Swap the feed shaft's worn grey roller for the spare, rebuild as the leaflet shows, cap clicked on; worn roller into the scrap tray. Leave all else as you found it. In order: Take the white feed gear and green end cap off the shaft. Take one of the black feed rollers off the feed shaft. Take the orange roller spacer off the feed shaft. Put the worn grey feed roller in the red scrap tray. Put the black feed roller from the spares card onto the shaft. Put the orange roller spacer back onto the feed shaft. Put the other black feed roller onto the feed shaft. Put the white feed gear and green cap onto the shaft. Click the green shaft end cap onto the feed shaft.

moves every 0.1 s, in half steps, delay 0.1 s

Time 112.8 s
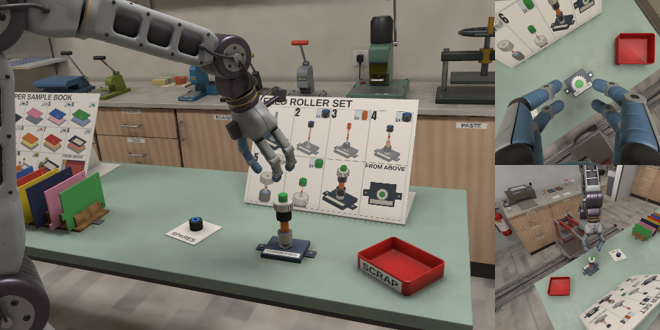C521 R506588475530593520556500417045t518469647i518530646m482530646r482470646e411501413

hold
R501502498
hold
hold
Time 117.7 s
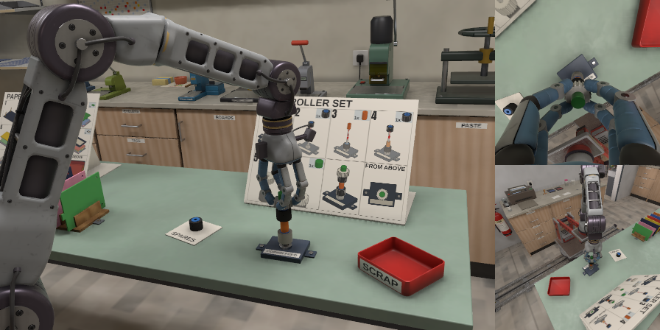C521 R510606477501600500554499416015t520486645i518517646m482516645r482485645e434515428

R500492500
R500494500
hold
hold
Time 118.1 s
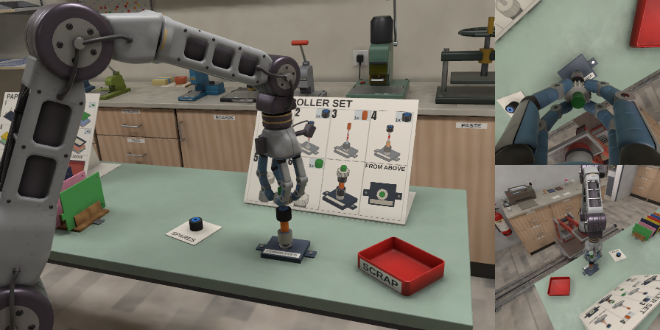C521 R510604477501600500554499416015t520486645i518517646m482516645r482485645e433514428

hold
R500496500
R500488500i501456471m501458472r501541473
R500474500i501456471m501458472r501541473
R500462500i501456471m501458472r501541473
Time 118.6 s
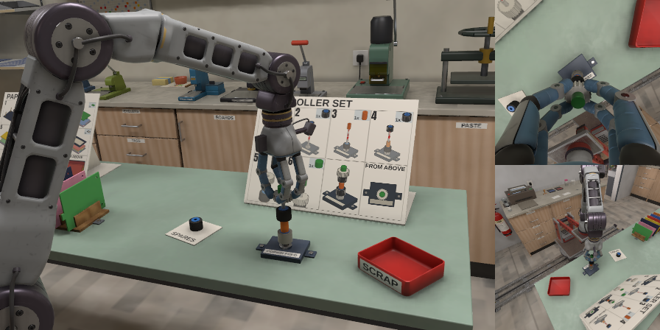C521 R510603477501600500554499416015t520486645i518517646m482516645r482485645e433514428

R494458498i501456471m501458472r501541473
R489460496i501456471m501458472r501541473
R476474491499498502500i502456471m502458472r502541473
R464490488i502456471m502458472r502541473
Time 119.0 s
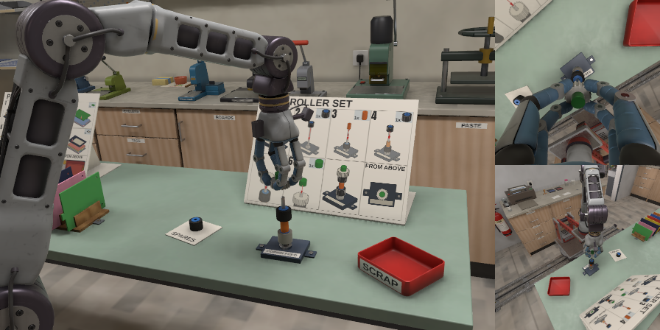C521 R509594476501600500554499416015t520486645i518517646m482516645r482485645e431513426

R449506482500496500500i502456471m502458472r502541473
R439514481500496500500i502456471m502458472r502541473
R430526475500494500500i502456471m502458472r502541473
R428538476i502456471m502458472r502541473
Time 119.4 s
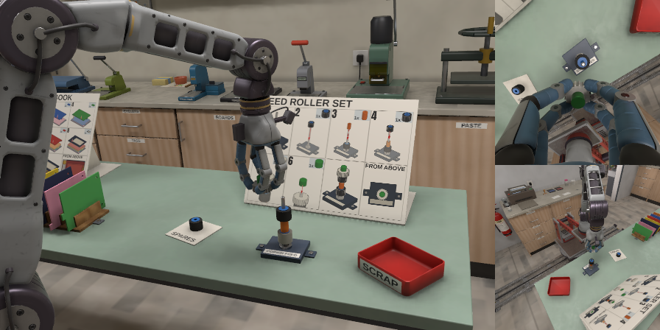C521 R498596473500600499556499417015t520486645i518517646m482516645r482485645e423510422

R436548477500496500500i502456471m502458472r502541473
R451562483i502456470m502458472r502541472
R468576488i502456470m502458472r502541472
R483588494i502456470m502458472r502541473
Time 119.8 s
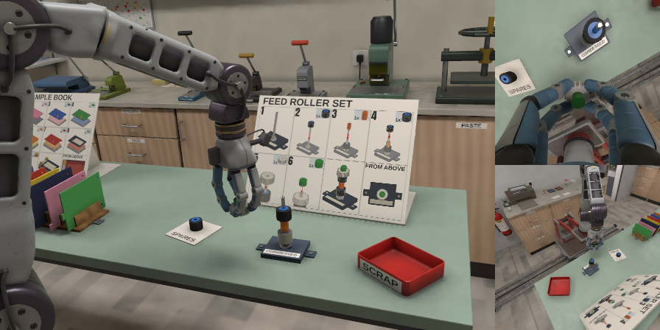C521 R486607468500600499558499419015t520486645i518517646m482516645r482485645e415507417

R494590498t497530483i502456470m502458472r502541473
R498586499i502456470m502458472r502541473
R500574500500498500500i502456470m502458472r502541473
R500564500i502456470m502458472r502541473
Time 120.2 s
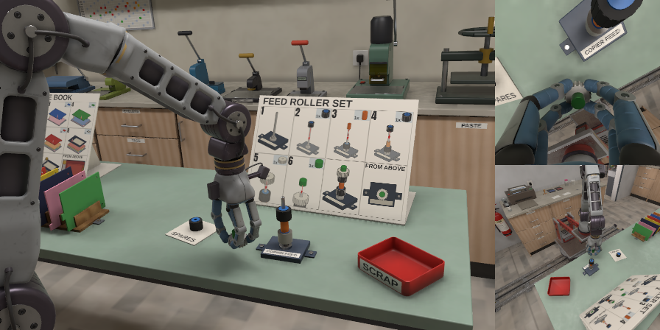C521 R485625468500600499558499419015t520486645i518517646m482516645r482485645e420509421

R500546500i502456470m503458472r503541473
R498534499i503456470m503458472r503541473
R500522500i503456470m503458472r503541473
R500516500i503456470m503458472r503541473
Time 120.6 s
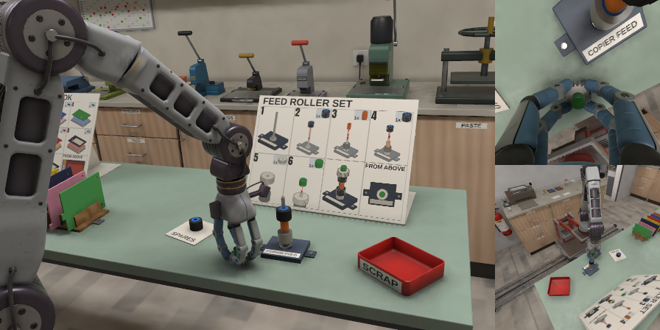C521 R485634468500600499559499419015t520486645i518517646m482516645r482485645e425511425

Ri503456470m503458472r503541473
R500502500i503456470m503458472r503541473
Ri503456470m503458472r503541473
Ri503456470m503458472r503541473
Rt496530483i503456470m503458472r503541473
Rt499494499i501494497m501496497r501503497
Rt500483499i500510499m500509499r500492498
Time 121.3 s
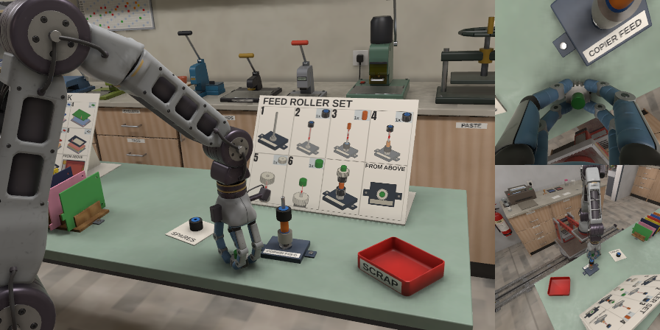C521 R485635468500600499559499419015t520486645i518517646m482516645r482485645e426511425

Rt500485498i500509499m500508498
Rt501483498i500510499m500509499r500492498
Rt500495500i500511500m500512500r500488500
Rt499501502i500505501m500506502r500493502
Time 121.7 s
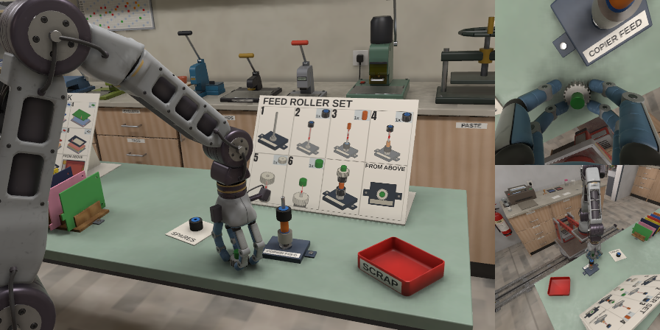C521 R485635468500600499559499419042t520467643i518526644m482524644r482477643e426511425

Rt499506503i500501502r500497503
Rt499505502m500499502
Rr500502502
hold
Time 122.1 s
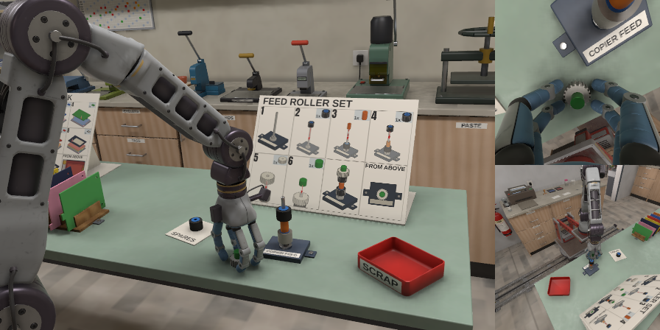C521 R485635468500600499559499419040t519472646i518529646m482528646r482471646e426511425

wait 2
R500486500t500498500i500501500m500502500r500498500
R500466500
R500434500
R500410500
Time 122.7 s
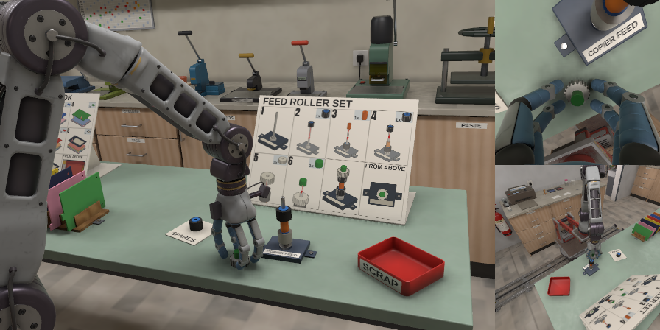C521 R485632468500600499559499419041t519471646i518529646m482529646r482471647e424511424

R500392500
R502390501
R511400504
R521416508500500500500
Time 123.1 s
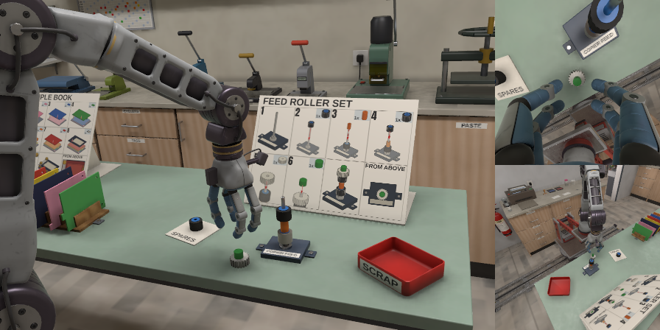C521 R485612468501600499559499419042t519471646i518529646m482530646r482470647e416508418

R528438511504502495500
R534458513509504488500
R551472518514504480500
R570478525518504475500
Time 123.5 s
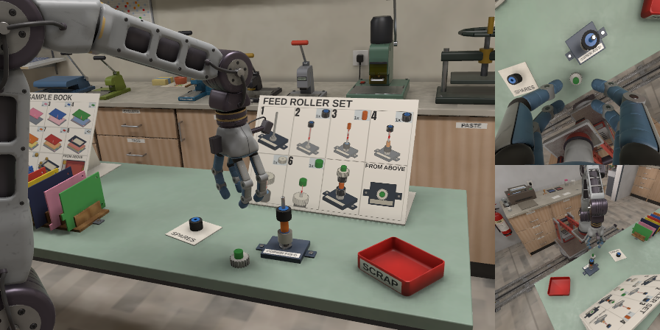C521 R490598470504600502558499419042t519471646i518529646m482530646r482470647e414507416

R581484529520504471500
R583494530520506471500
R566500523516504474500
R543510517512504481500
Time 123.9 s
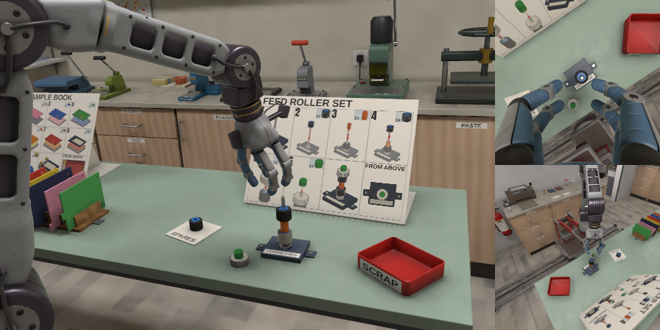C521 R506595476522596514555500417042t519471646i518529646m482530646r482470647e416507417

R526528510506502490500
R521550508
R511562504
R504562501
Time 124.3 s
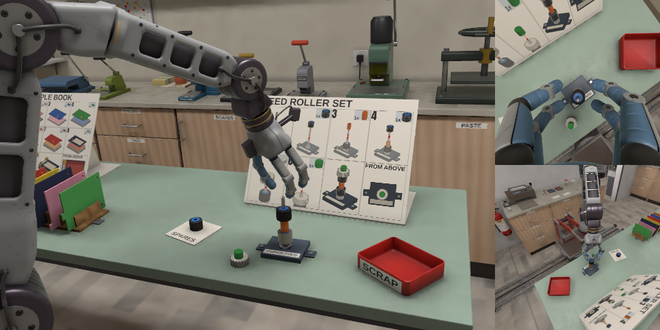C521 R513600478530593519554500416042t519471646i518529646m482530646r482470647e419508419

R500552500
R500540500
R500522500
hold
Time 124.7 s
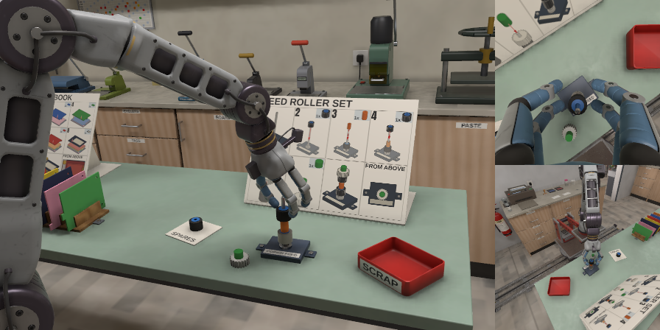C521 R514611479530593519554500416042t519471646i518529646m482530646r482470647e423510421

hold
hold
Rm500491502r500510501
Rm500487499r500514498
Rm500486498r500514498
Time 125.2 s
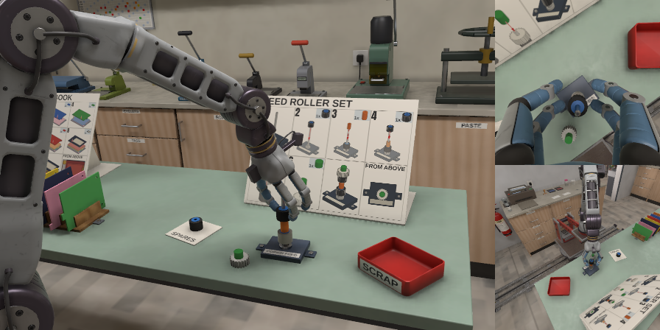C521 R514612479531593519554500416042t519471646i518529646m482527647r482474647e423510421

Rm500485496r500515496
Rm500484495r500516495
Rm500483494
hold
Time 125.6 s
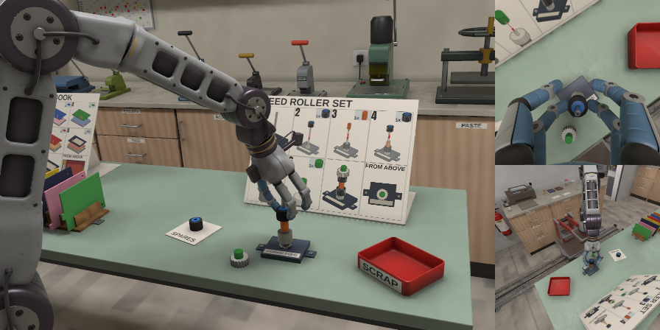C521 R514612479531593519554500416042t519471646i518529646m482522647r482479647e423510421

hold
Rm500484495
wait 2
R500488500
R500470500
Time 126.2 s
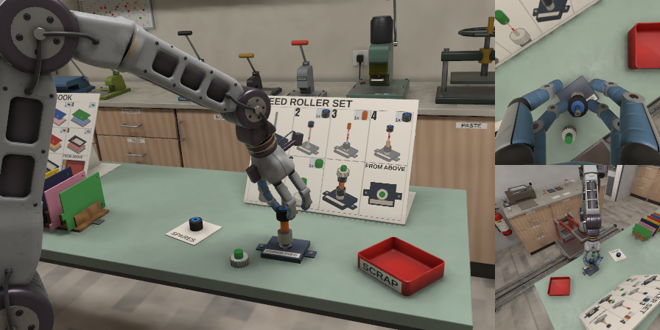C521 R514612479531593519554500416042t519471646i518529646m482522647r482479647e423510421

R498442499
R498424499
R495414502
R489424506
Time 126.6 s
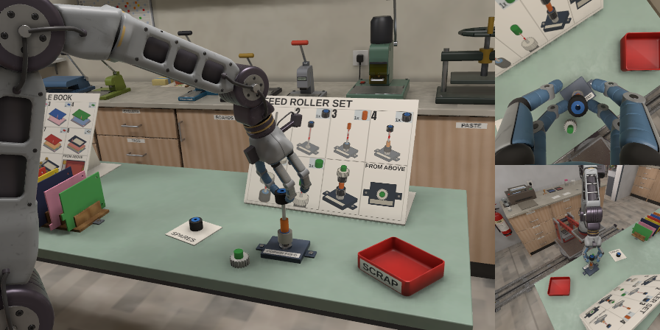C521 R513599479531593519554500416042t519471646i518529646m482522647r482479647e420509419

R475450516500494500500
R459480527500488500500
R440506539500484500500
R424522548500480500500
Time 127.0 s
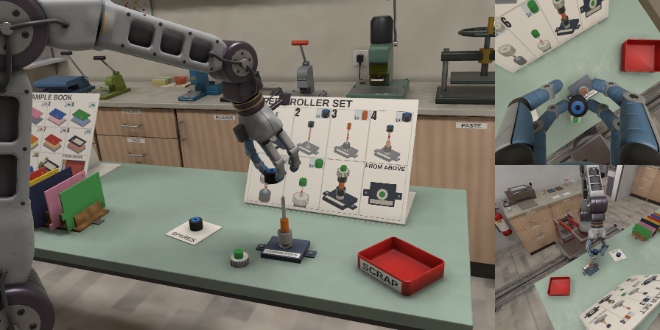C521 R507591483530593521558499419042t519471646i518529646m482522647r482479647e415507417

R418536552500478500500
R424548548502478501500
R441566537502484501500
R458580527
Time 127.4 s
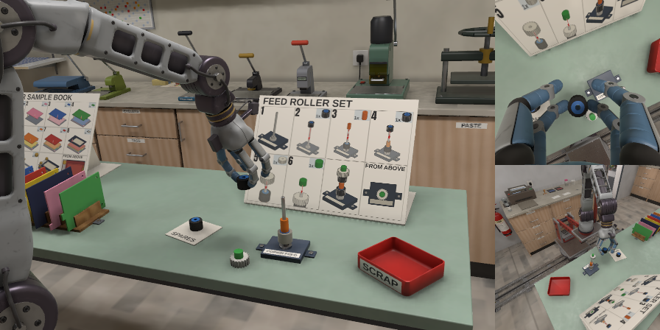C521 R492599492527593525569499428042t519471646i518529646m482522647r482479647e410506416

R479590515
R492590505
R499590502
R498586499
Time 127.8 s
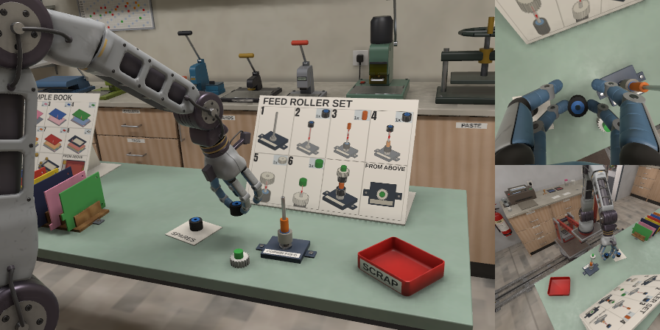C521 R488617495526593526570500429042t519471646i518529646m482522647r482479647e414508421

R500572500500498500500
R501554498
R500532500
R498520499
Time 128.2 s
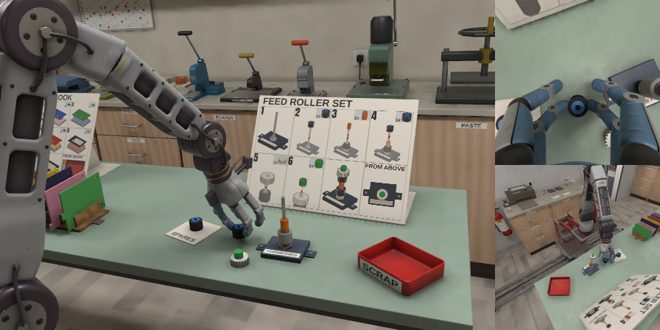C521 R488630495526593526571500430042t519471646i518529646m482522647r482479647e420510427

hold
R500504500
hold
hold
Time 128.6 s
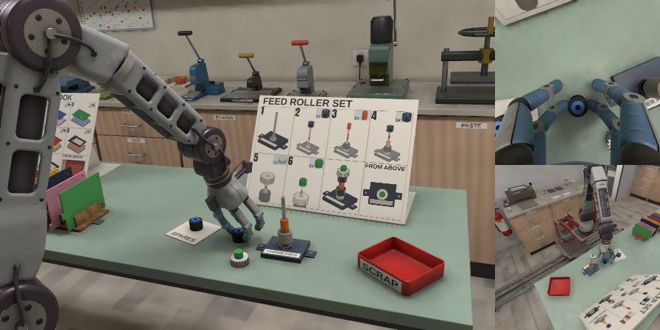C521 R487632495526593526571500430042t519471646i518529646m482522647r482479647e421511429

Rm500511500r500488500
Rm500512500
Rr500489499
Rr500493500
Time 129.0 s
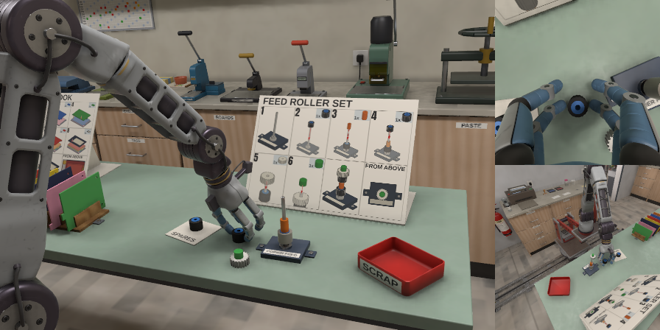C521 R487632495526593526571500430042t519471646i518529646m482529647r482471647e421511429

Rm500499500r500499500
Rr500502500
Rm500497500r500503500
Rr500503500
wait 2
R500486500t500503500i500497500m500496500r500503500
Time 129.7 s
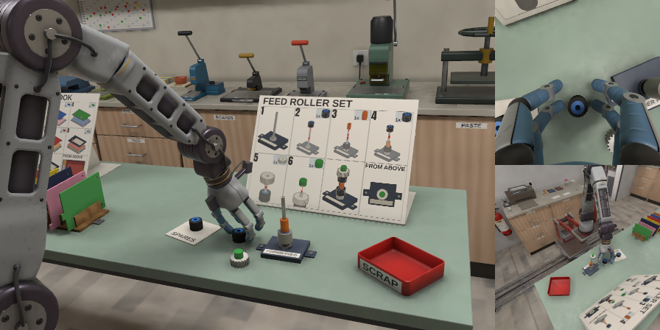C521 R487632495526593526571500430042t519471646i518529646m482530647r482470646e421511429

R500466500i500495499m500495499r500505499
R500436500t500514496i500480494m500479494r500520494
R500414500t500501500i500499500m500498500r500501500
R500394500t500508498i500489497m500488497r500511497
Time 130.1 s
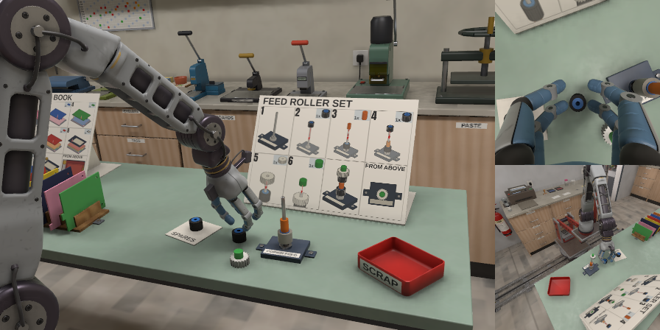C521 R487623495526593526571500430024t519479645i518519644m482519644r482481644e418509426

R505390498t500494502i500509503m500509503r500491503
R520394488500504500500r500494502
R540406475500508500500
R563434460499516502500
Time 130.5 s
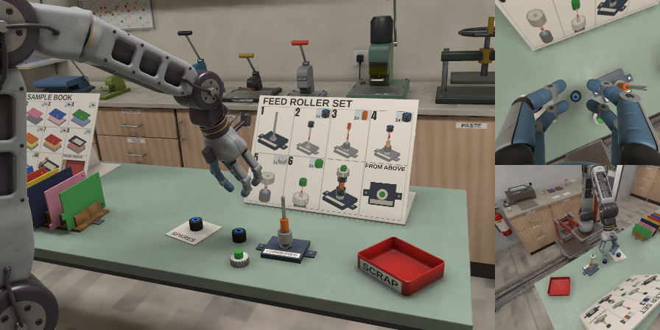C521 R490602493527593526570500429032t519475646i518524646m482524646r482476646e410507418

R580462447500522500500
R588488444500524500500
R585498447500522500500
R565524461498516499500
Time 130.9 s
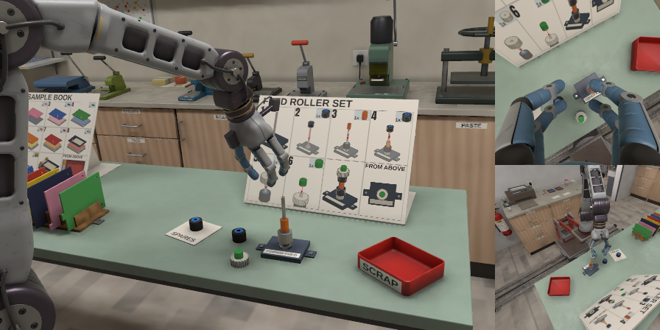C521 R506595483529593522559501419036t519474646i518526646m482526647r482474647e413507416

R541542473498510499500
R518566486
R506576496
R502578501
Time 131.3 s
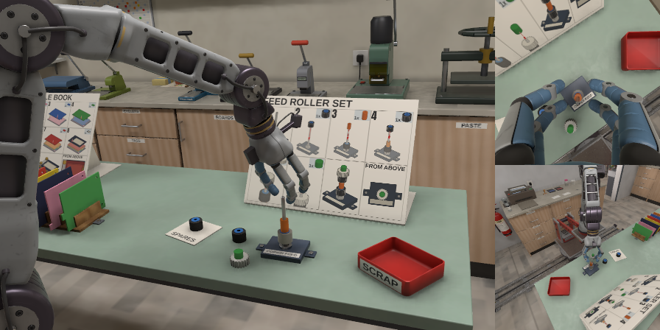C521 R513604478530593520554500416036t519474646i518526646m482526647r482474647e420509419

R500566500501500498500
R500552500
R500536500
R500520500
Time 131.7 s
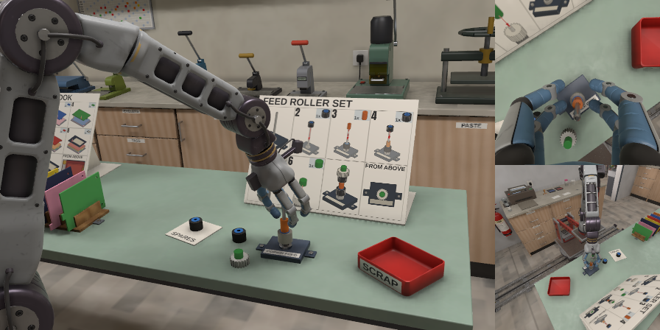C521 R514617478531593520554500416036t519474646i518526646m482526647r482474647e425510422

R500508500
hold
hold
Rm500490501r500510501
Rm500486498r500514498
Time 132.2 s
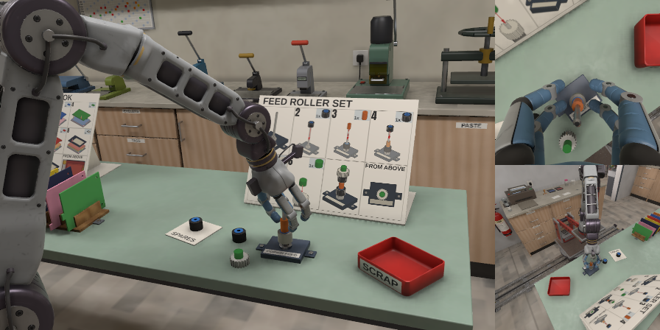C521 R514618478531593520554500416036t519474646i518526646m482526647r482474647e426511423

Rm500485497r500514497
Rm500484495r500515495
Rm500485495r500514495
Rm500485494r500515495
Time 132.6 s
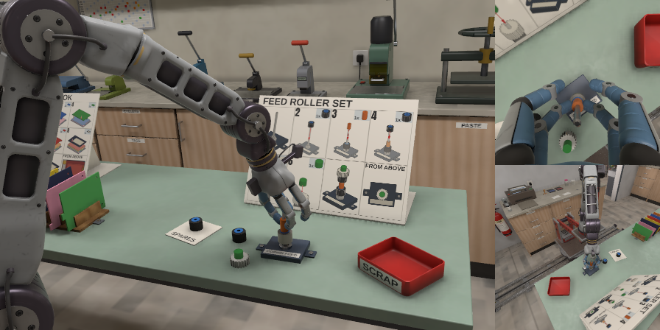C521 R514618478531593520554500416036t519474646i518526646m482514646r482485645e426511423

Rm500485494
hold
hold
R500486500
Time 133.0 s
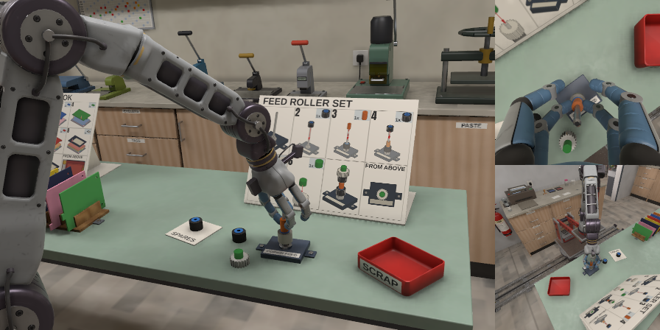C521 R514618478531593520554500416036t519474646i518526646m482513646r482486646e426511423

R500470500
R500440500
R500418500
R498398499
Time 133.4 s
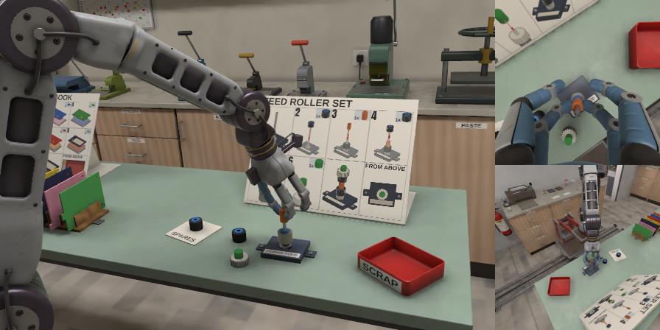C521 R514610478531593520554500416036t519474646i518526646m482513646r482486646e423510421

R501400498
R507418488500504500500
R517448472500508500500
R529482447499512502500
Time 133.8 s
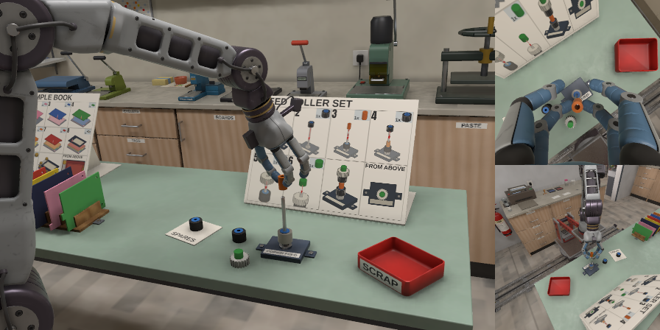C521 R514592477531593519553500415036t519474646i518526646m482513646r482486646e417508417

R541510426499516502500
R548532415500522500500
R547546417500524500500
R539562432498518499500
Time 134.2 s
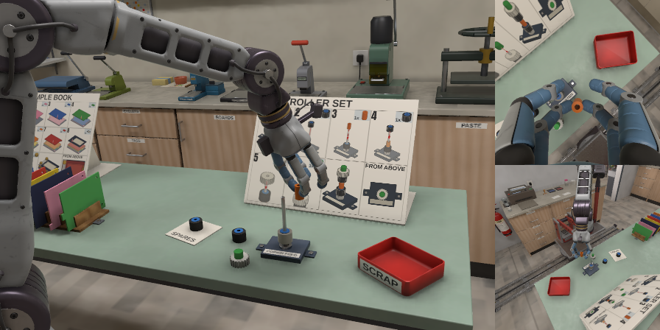C521 R523595462533593516542501409036t519474646i518526646m482513646r482486646e419508415

R530578449498510499500
R517590472
R508594486
R501594496
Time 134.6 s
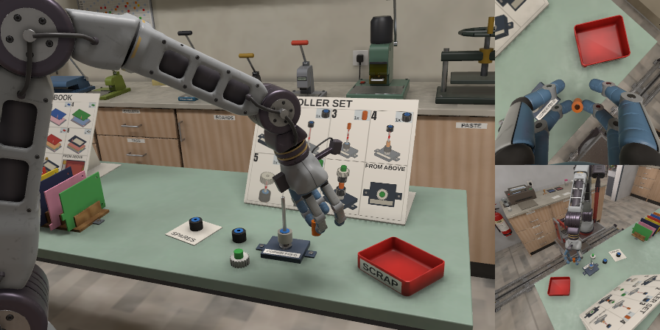C521 R528611453534593513536500407036t519474646i518526646m482513646r482486646e426510415

R500590500
R499576502
R500558500
R500536500
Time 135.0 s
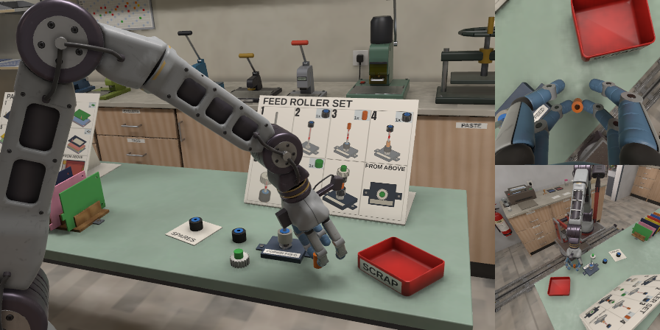C521 R528627453534593513536500407036t519474646i518526646m482513646r482486646e434513418

R500522500
hold
hold
R500500500
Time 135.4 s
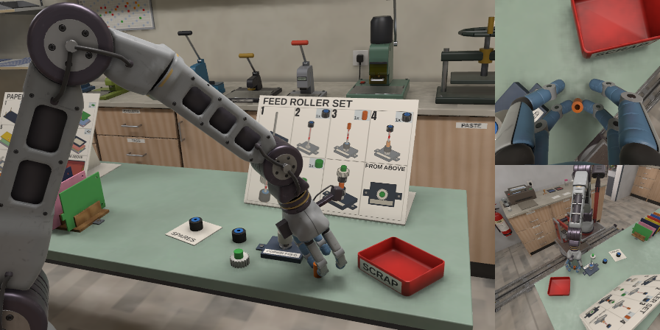C521 R528632453534593513536500407036t519474646i518526646m482513646r482486646e437514419

R500500500500502500500
hold
hold
hold
Rm500510499r500490499
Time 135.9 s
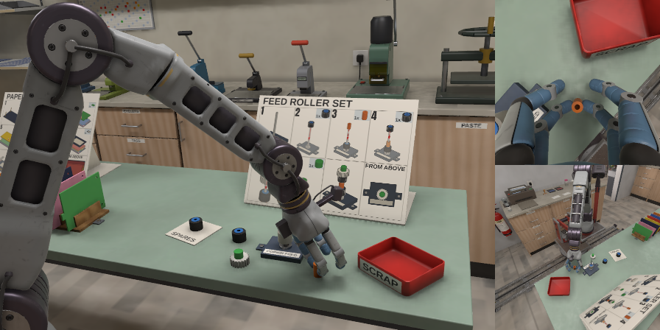C521 R528632453534593513535500406036t519474646i518526646m482513646r482486646e437514419

Rm500508498r500492498
Rm500508498r500492498
Rm500512500r500489500
Rm500508502r500494502
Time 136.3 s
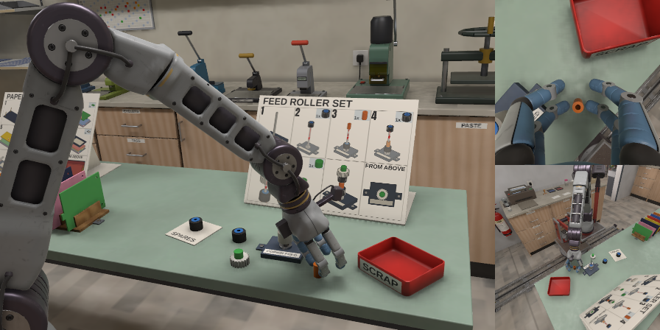C521 R528631453534593513535500406036t519474646i518526646m482521644r482478644e437514419

Rm500505502
Rm500500502r500500502
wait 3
R500488500t500498500i500503500m500502500r500498500
R500470500t500497500i500504500m500503500r500497500
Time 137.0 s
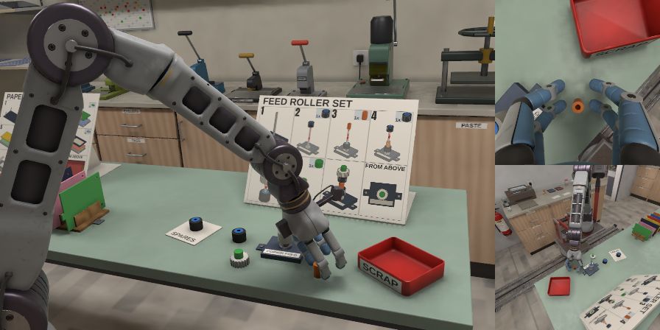C521 R528631453534593513535500406036t519474646i518526646m482526646r482473647e437514419

R500440500
R500418500
R500400500
R499396504
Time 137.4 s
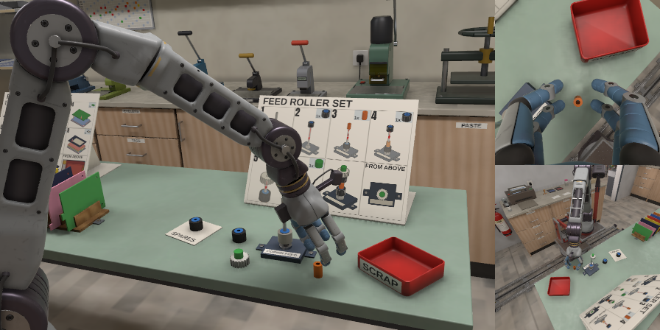C521 R528621453534593513535500406042t519471646i518529646m482529647r482471647e432512417

R492396514500498500500
R482404530500496500500
R469428552500488500500
R459454574500480500500
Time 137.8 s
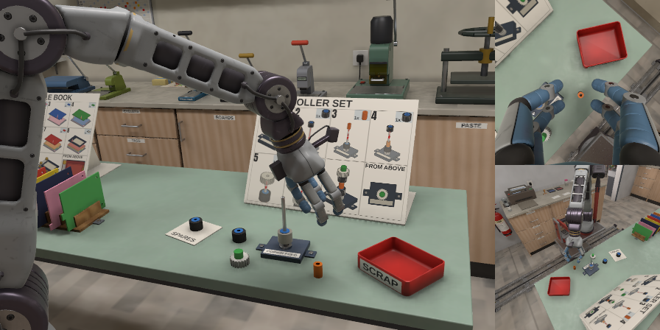C521 R527600456534593513536500407042t519471646i518530646m482529647r482471647e423509414

R451482588499476502500
R451496588500478500500
R460520570500482500500
R473540547502488501500
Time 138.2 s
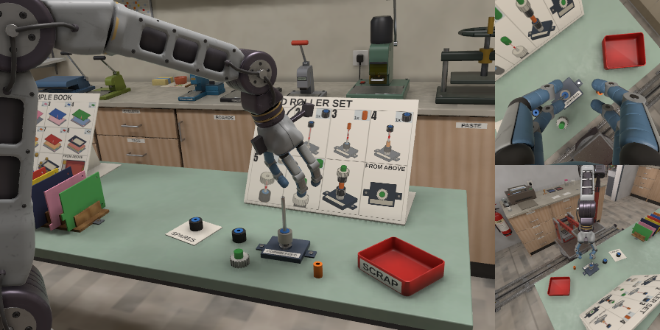C521 R517595472532593517549499413042t519471646i518530646m482529647r482471647e418508416

R486564525
R495576509
R499582502
R500580500
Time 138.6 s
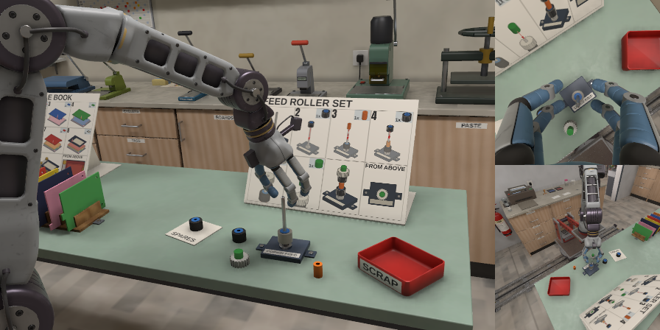C521 R513606479531593519554500416042t519471646i518530646m482529647r482471647e421509420

R500572500
R501562498
R500548500
R498536499
